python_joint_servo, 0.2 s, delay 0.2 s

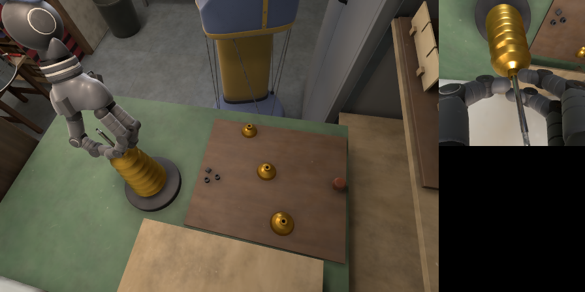R joints 139 56 -125 112 -65 9 60, 796 -368 1179, 44 12 -89, 4 99 15, 0, tips 0 -13 159, 15 17 161, -15 1 156. Torso joints 653. Base. Camera 1039 -103 1624, -47 -7 -88, 5 99 -10
arm.servo_j([2.419, 0.983, -2.187, 1.959, -1.130, 0.155, 1.042])
arm.gripper.move(0.000)
arm.move_thumb(0.000, -0.013, 0.159)
arm.move_index(0.015, 0.017, 0.161)
arm.move_middle(-0.015, 0.001, 0.156)
torso.move(0.653)
base.move(0.000, 0.000, 0.000)

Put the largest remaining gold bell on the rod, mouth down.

arm.servo_j([2.416, 0.984, -2.195, 1.963, -1.120, 0.149, 1.043])
arm.gripper.move(0.004)
arm.move_thumb(0.000, -0.015, 0.159)
arm.move_index(0.015, 0.020, 0.161)
arm.move_middle(-0.015, 0.004, 0.156)
torso.move(0.652)
